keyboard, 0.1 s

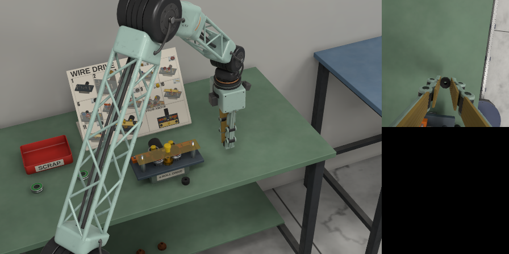R 85 1213 1486, 0 100 1, 34 0 -94, 26. Base. Camera 1298, -2 61 79, 100 4 0

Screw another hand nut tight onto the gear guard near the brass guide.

> a7 r16 s4 q7 x26
